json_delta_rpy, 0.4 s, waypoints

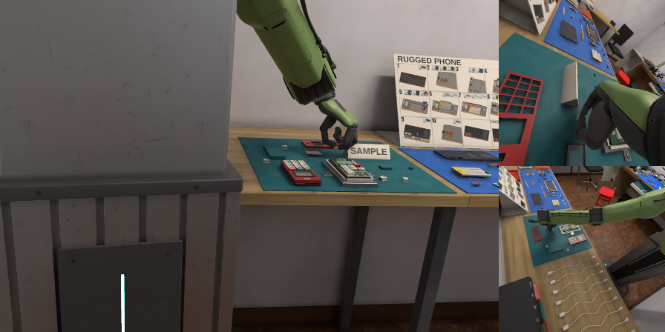R 444 -579 20, -1 9 -100, -57 -82 -7, 1, tips 17 34 106, 18 56 108, 6 44 66, -10 42 58. Base. Camera -638 17 355, 90 -30 -31, -29 -95 7

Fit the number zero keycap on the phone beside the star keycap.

{"arm": {"position": {"x": -47.3, "y": 22.3, "z": 27.1}, "rotation": {"roll": -10.3, "pitch": 0.3, "yaw": 0.7}, "grip": 0.00, "thumb": {"thumb_x": 0.9, "thumb_y": 4.8, "thumb_z": -1.9}, "index": {"index_x": 1.3, "index_y": -4.1, "index_z": -1.9}, "middle": {"middle_x": -0.1, "middle_y": 0.0, "middle_z": -0.5}, "ring": {"ring_x": 0.0, "ring_y": -0.2, "ring_z": 0.3}}}
